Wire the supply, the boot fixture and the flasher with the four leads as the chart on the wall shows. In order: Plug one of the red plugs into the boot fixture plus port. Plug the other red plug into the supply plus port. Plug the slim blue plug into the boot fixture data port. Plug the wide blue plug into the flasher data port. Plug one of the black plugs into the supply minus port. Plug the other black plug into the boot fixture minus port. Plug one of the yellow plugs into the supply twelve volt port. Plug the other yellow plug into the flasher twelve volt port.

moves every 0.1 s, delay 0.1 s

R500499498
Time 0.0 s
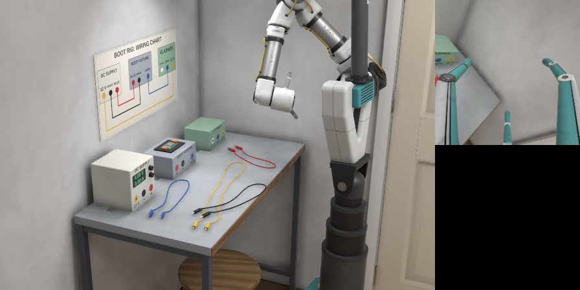C521 R558672806508526596599483496175t500404700i583548700m417548700e563574776

Rt500506500i495497500m505497500
Rt500512500i490494500m510494500
Rt500512500i490494500m510494500
Rt500511500i491495500m509495500
R501499499t500511500i490495500m510495500
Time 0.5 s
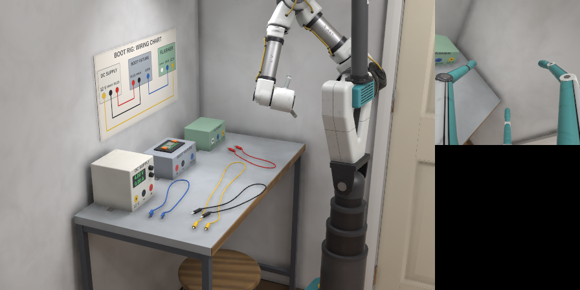C521 R558672806508526596599483496157t500415700i574542700m427542700e563574776

Rt500511500i491495500m509495500
Rt500511500i491495500m509495500
Rt500511500i491494500m509494500
Rt500511500i491494500m509494500
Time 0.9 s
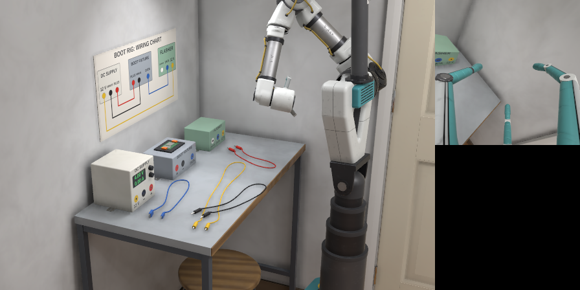C521 R559672806508526596599483496130t500429700i562536700m438536700e564574776

Rt500511500i490494500m510494500
Rt500511500i490495500m510495500
Rt500511500i490495500m510495500
Rt500512500i490494500m510494500
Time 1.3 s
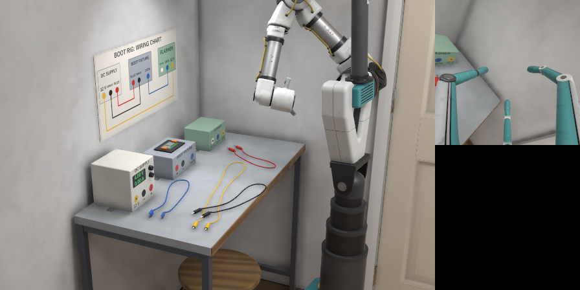C521 R559672806508526596599483496101t500444700i550529700m450529700e564574776

Rt500512500i490494500m510494500
Rt500512500i490494500m510494500
Rt500512500i490494500m510494500
Rt500512500i489494500m511494500
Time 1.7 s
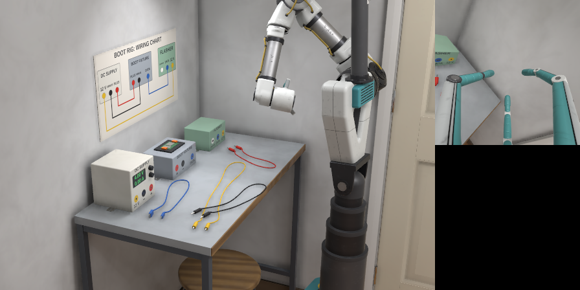C521 R559672806508526596599483496071t500460700i537522700m463522700e564574776

Rt500513500i489494500m511494500
Rt500511500i489494500m511494500
Rt500506500i495497500m505497500
Rt500503500i495497500m505497500
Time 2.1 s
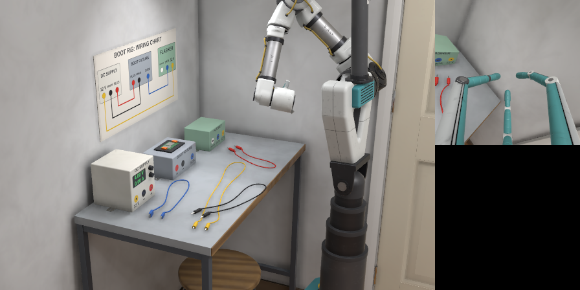C521 R559672806508526596599483496040t500476700i524514700m476514700e564574776

Rt500505498i495497498m505497498
Rt500512496i486492495m514492495
Rt500502499i497498499m503498499
Rt500495502i503501502m497501502
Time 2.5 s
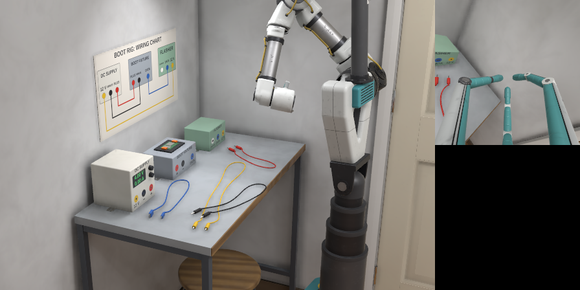C521 R559672806508526596599483496021t500484698i515509698m485509698e564574776

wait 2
Ri501501500m499501500
hold
R500498497
hold
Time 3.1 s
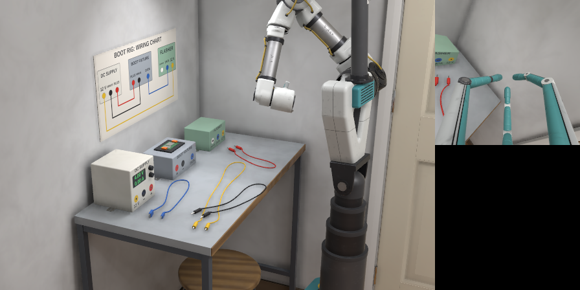C521 R559672806508526596599483496029t500479700i518510699m482510699e564574776

hold
hold
hold
B498504502
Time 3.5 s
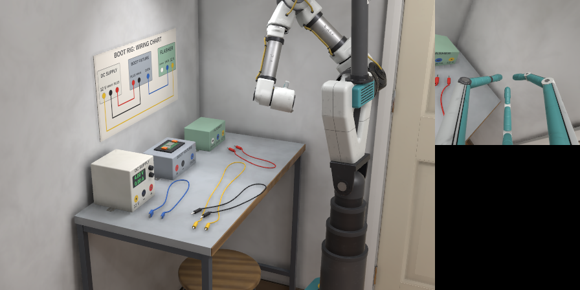C521 R558671806508526596599483496029t500479700i518510699m482510699e564574776

B493513505
B487526510
B480539516
B475549520
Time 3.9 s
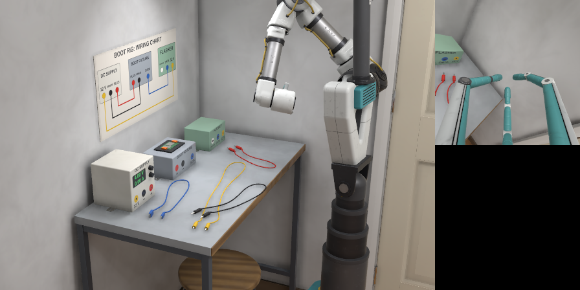C521 R556672799506527596599484498029t500479700i518510699m482510699e562574769

B472554522
B471555523
B471553523
B474547521
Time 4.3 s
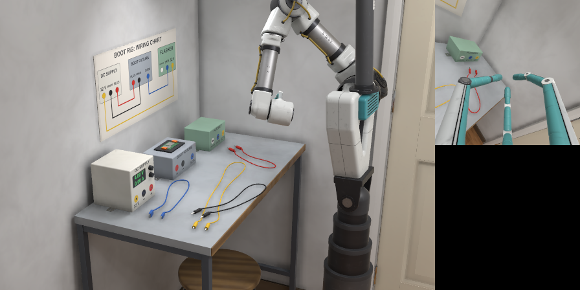C521 R546671767500526597598483504029t500479700i518510699m482510699e555574741

B479539517
R503500504 B485528512
B491516507
hold
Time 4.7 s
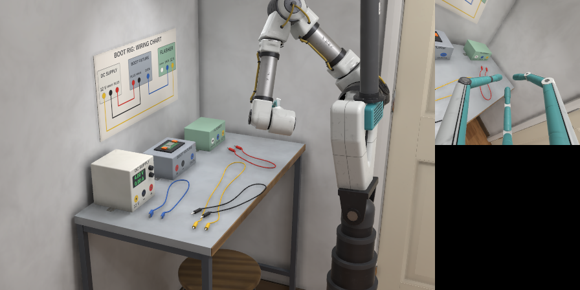C521 R542671747496525597598483509029t500479700i518510699m482510699e552574721

hold
hold
hold
hold
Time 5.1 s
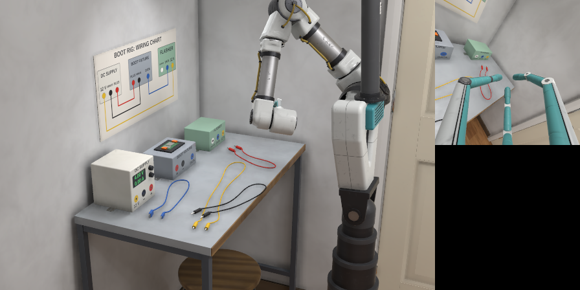C521 R543672749496526596598483509029t500479700i518510699m482510699e552573720

hold
hold
hold
hold
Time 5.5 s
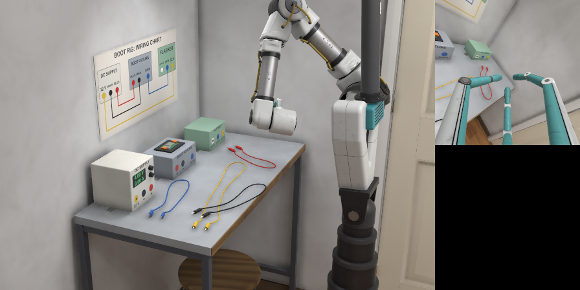C521 R542671748496526596598483509029t500479700i518510699m482510699e552573719

hold
R496505512495497499500
R491512526490495497500
R487519543484492496500
R484523552481490495500
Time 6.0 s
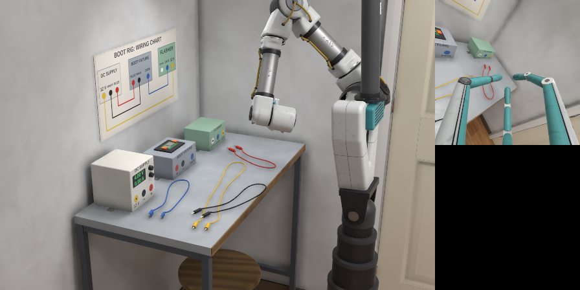C521 R540674752493532594598482513029t500479700i518510699m482510699e553573724

R483525556479489494500
R482525558479488494500e559500586
R481526558479488494500e566506583
R481525558479488495500e574517584
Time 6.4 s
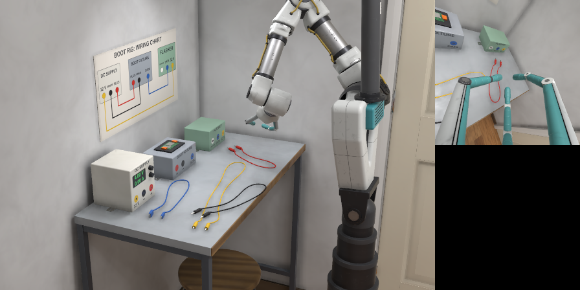C521 R534684771486554583594481529029t500479700i518511699m482511699e568571751

R480525556479488495500e580537591
R481525556479488495500e583554590
R480526557479488495500e582569582
R481527559479488495500e576579569
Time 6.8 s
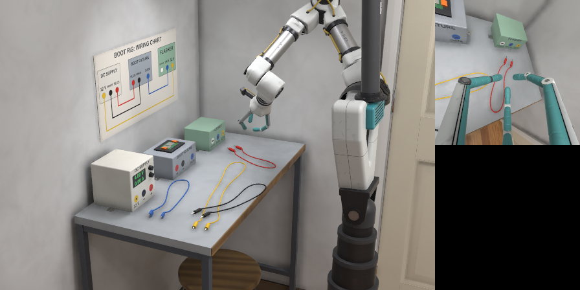C521 R527694789480574565588484545029t500479700i518511699m482511699e592580779

R480527559479488495500e564584555
R480527560479488495500e551582542
R480528559480488495500e534575530
R482530557481488495500e518566521
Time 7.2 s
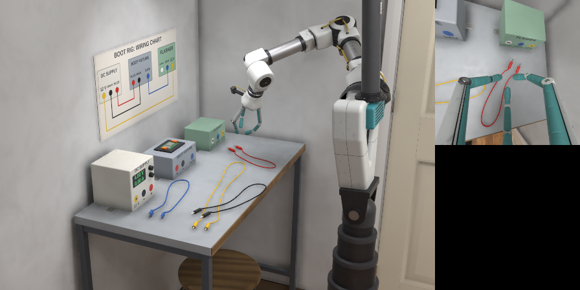C521 R520705807479588541580492559029t500479700i518511699m482511699e614606799

R485532549484490496500e506555514
R488533538487492497500e496544509
R492532524492495499500e494532506
R495528513496497500500
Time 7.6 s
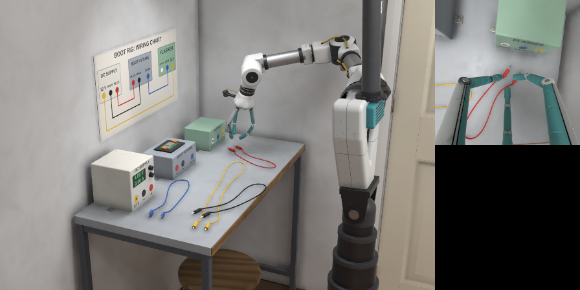C521 R515717822481596522573499568029t500479700i518511699m482511699e617625805

R498518505
R499508500500499501500
R500502498
hold
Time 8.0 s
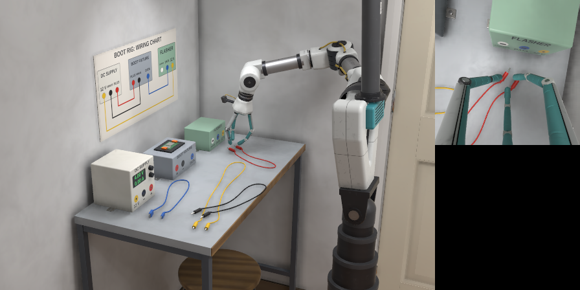C521 R514723825480596519572501569029t500479700i518511699m482511699e615630805

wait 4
R500498498
hold
hold
R500502497500505500500
R499507496500509500500
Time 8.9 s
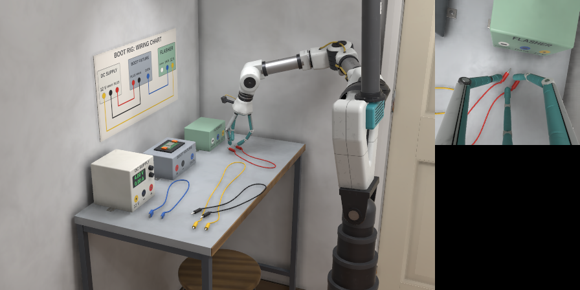C521 R514723825480596519572501569029t500479700i518511699m482511699e615630805

R498511495499513500500
R498513495500513500500t500502500i498499500m502499500
R499514496500510500500t500505498i494497498m506497498
R500515497t500502500i499499500m501499500
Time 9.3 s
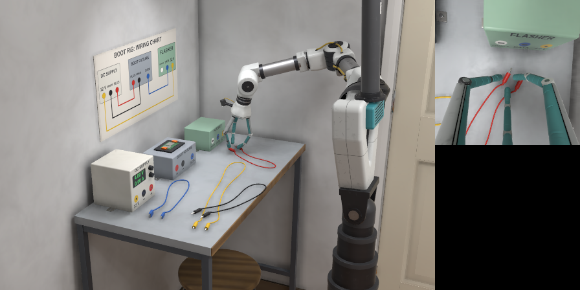C521 R514727824482596521581502559027t500480700i517510699m483510699e612630805

R500514498t500505499i495497499m505497499
R500511498t500510497i488493496m512493496
R501507498t500498501i501501501m499501501
R501504499m493503503
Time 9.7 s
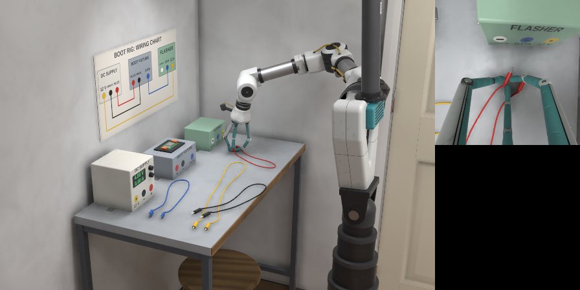C521 R514732823483596522582502557010t500487698i509506697m491506696e610632805

Rt500494502i509504503m490504504
Rt500500501i499499501m492503504
Rt500503501i496497500m494502503
hold
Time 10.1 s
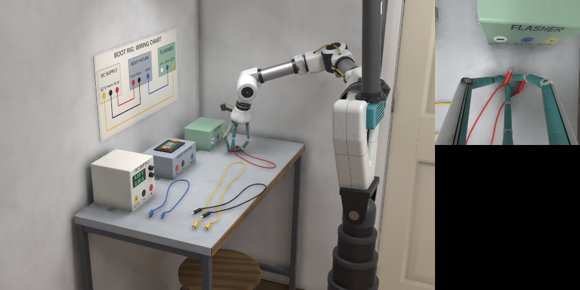C521 R513731823483596522582502557016t500485699i515509700m491507697e610632805

R501504500500500499500t500505500i495497499
R502504500t500506500i495497500
Rt500502499i498499499m497499501
Rt500508497i491494496m506494498
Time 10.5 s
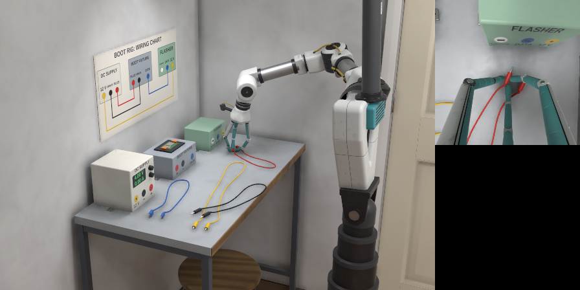C521 R513731823483596521582502557012t500487700i510507700m491508698e610632805

Rt500515494i482488492m515489494
R502503499t500520492i479486489m520487491
R502498500i484487492m518488492
R502490500i487486493
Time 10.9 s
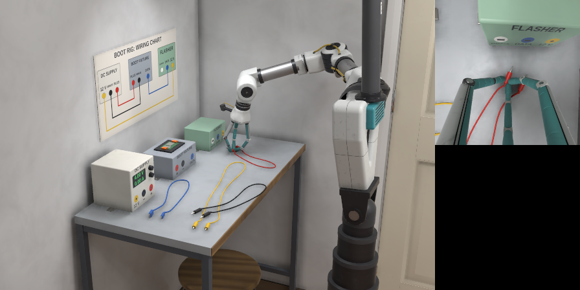C521 R513732823483596521582502557006t500488699i504506697m494506697e610632805

R502473500t500518493i488486493
R501458499t500516494i491487495m513489494
R501463498t500513496i494489497m508491496e506489500
R500478498e502493500
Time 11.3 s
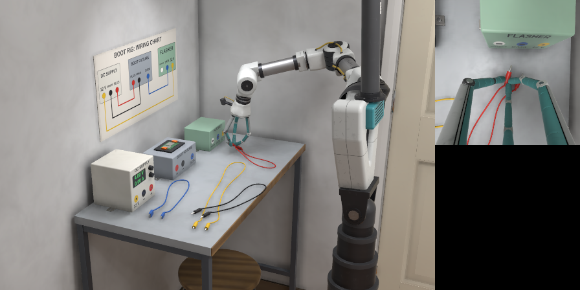C521 R514723824483596522582502557005t500488699i505506698m495506697e612630805

R500492498i488491494m509492495e498496498
Rt500514495i488491494m510491496
hold
hold
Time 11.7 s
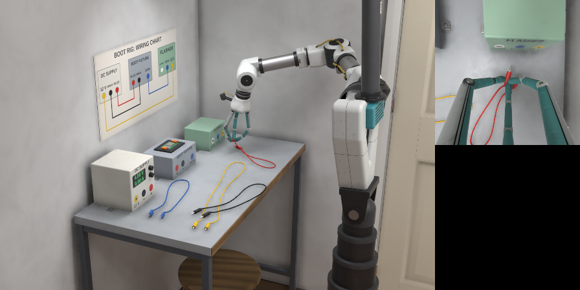C521 R514720824484596522582501557006t500488699i505506698m494506697e612628805

R497497483503498505500
R492496467506496509500
R488495449508493513500
R484494440509492515500
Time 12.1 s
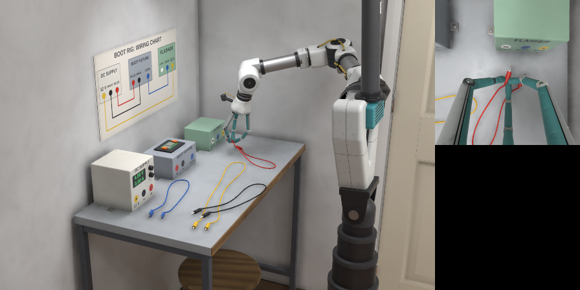C521 R512720818477594525581504559006t500488699i505506698m494506697e614628805

R482495435508491514500
R479496434506491513500e486495498
R477497435503491510500
R476497436501491507500
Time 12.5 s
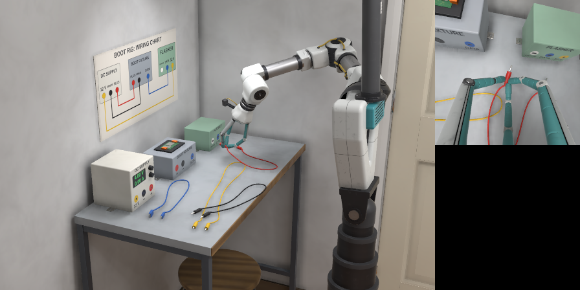C521 R504718798460587530573511567006t500488699i505506698m494506697e613627805

R474498437499491503500
R473499437498491500500e457493491
R471500438496491496500e450492487
R470500439495492492500e444491482
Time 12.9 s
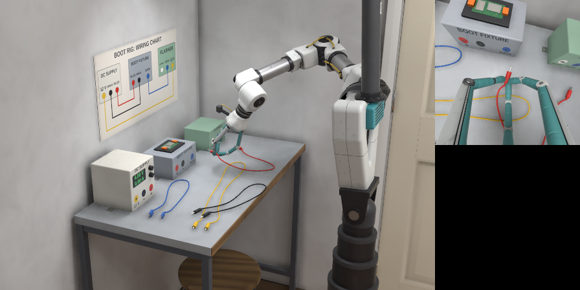C521 R495718777455586525566513574006t500488699i505506698m494506697e601625803

R468502440495492488500
R466504444495493485500
R462505456495494485500
R461507469495495488500
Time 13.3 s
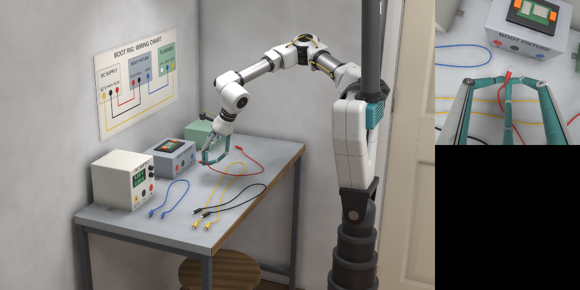C521 R484719757465592517561509579006t500488699i505506698m494506697e580622796

R465508486497496492500
R471507496498498496500
R482504502
hold
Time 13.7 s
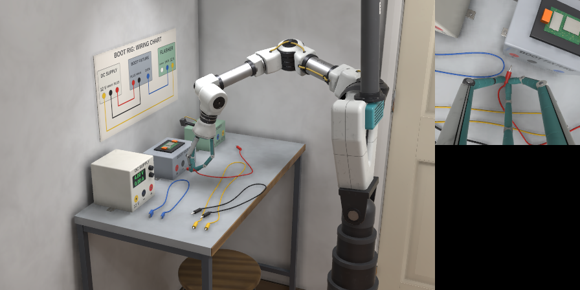C521 R473722752474596512558506581006t500488699i505506698m494506697e565625788

hold
hold
hold
R495498501500500499500
R490498502500500498500
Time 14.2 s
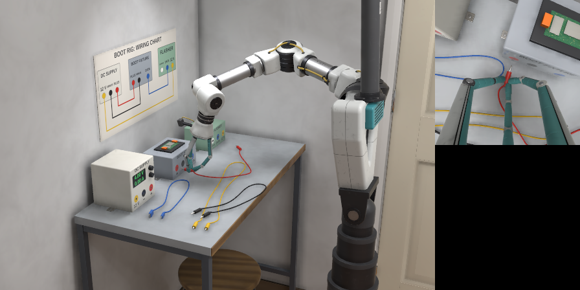C521 R472723753474596512558506581006t500488699i505506698m494506697e564626788

R489498503
R491499502
R494499502
R495499501
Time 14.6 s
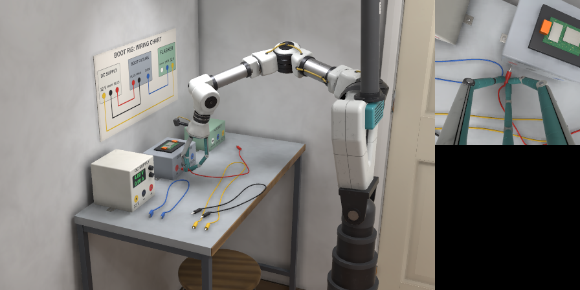C521 R469723754476596511558505581006t500488699i505506698m494506697e562627786

R495499501
R495498501
hold
R498498500
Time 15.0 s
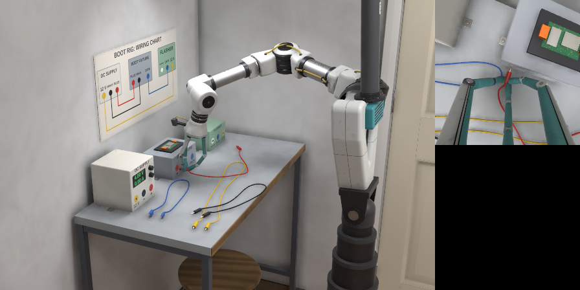C521 R467723755476596511559505581006t500488699i504506698m494506698e561628785

Rt500515495i488489494m512490494
Rt500517494i486488493m514489493
Rt500519493i484487491m517487491
R499499499501501500500i483486491m518487491
Rt500519493
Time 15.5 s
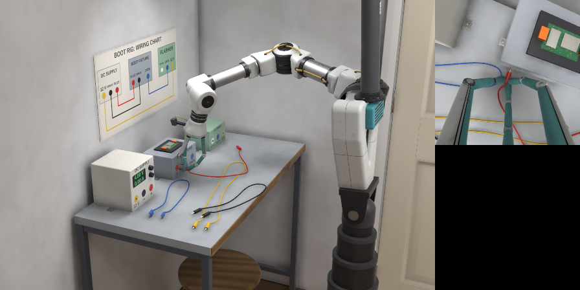C521 R467723755476596511558505581005t500488699i504506698m494506697e561628785

hold
R500498499500500500500
R500498500
hold
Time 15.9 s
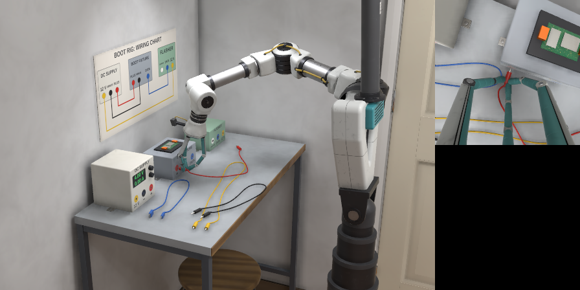C521 R467723755476596512559504581005t500489699i504506698m494506697e560627785

hold
R498499500501500503500
R496499502503500505500
R494499503503500507500
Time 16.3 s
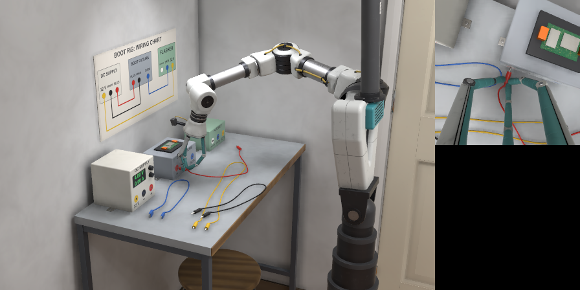C521 R467723755476596512559505581005t500489699i504506698m494506697e561628785

R493499503504500507500
R493499503503500507500
R492498504503500506500e501496500
R490498506i486485492
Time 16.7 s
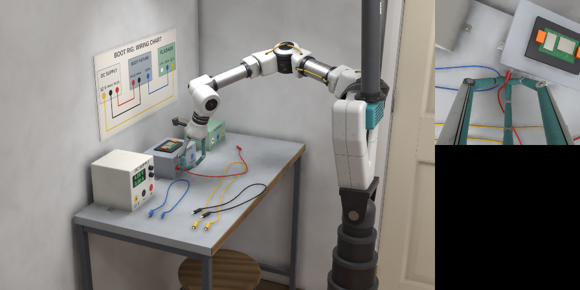C521 R465723756469594515558506581005t500489699i502506697m493506698e562627786

R489498507
R490499506501501502500
Ri490484493m522487490
R496500502
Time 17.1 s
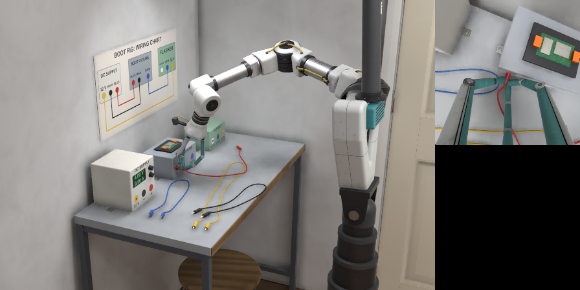C521 R464722757467593516558507581006t500490698i500506697m490507698e561626785

R499500500i487486491m521486490
R502500498
R505501496t500513495i490489493m516490493
R505501496t500504499i496496498m505497498
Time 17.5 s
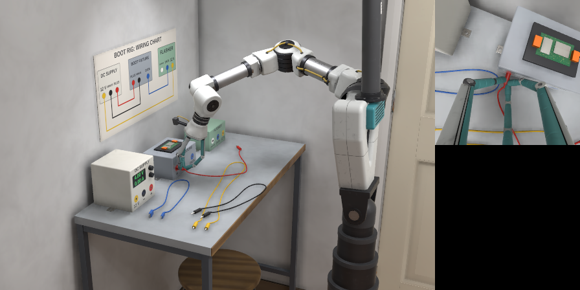C521 R464722757466593517558507581006t500490698i500507697m491507698e562626786

R505500496t500499500i499500500m499500500
R506499496t500498500i500501500m497501501
R508498495t500498500i500501500
Rt500498500i501501499m497501500
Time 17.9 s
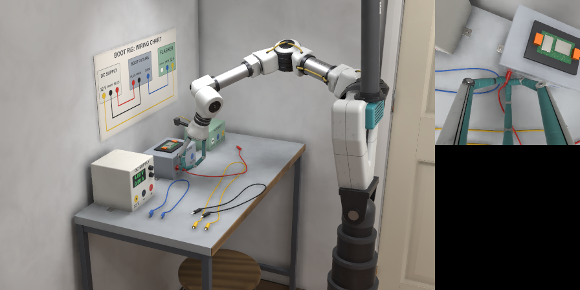C521 R465723756465592517558507581008t500488698i502507698m491508698e562625786

Rt500494500i507503500m494503500
Rt500493500i513504501m494502500
Rt500495501i513502502m495501501
Rt500497501
